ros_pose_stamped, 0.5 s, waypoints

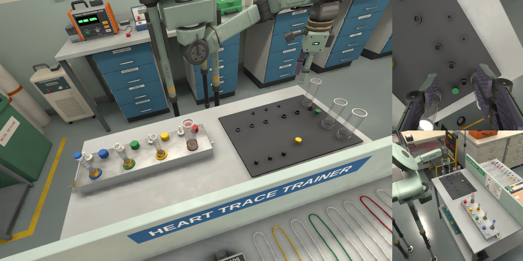R 570 305 170, 0 0 -100, -83 56 -1, 50. Base. Camera 1040 -175 521, -69 11 -71, 26 96 -11
pose: {position: {x: 0.5696, y: 0.3046, z: 0.1703}, orientation: {x: -0.467, y: 0.884, z: -0.003, w: 0.001}}
gripper: {position: 0.0499}
base: {forward: 0.0000, left: 0.0000, turn_left: 0.000}

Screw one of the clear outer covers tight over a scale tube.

pose: {position: {x: 0.5612, y: 0.3891, z: 0.1505}, orientation: {x: -0.520, y: 0.854, z: -0.001, w: 0.001}}
base: {forward: -0.0001, left: -0.0001, turn_left: 0.000}
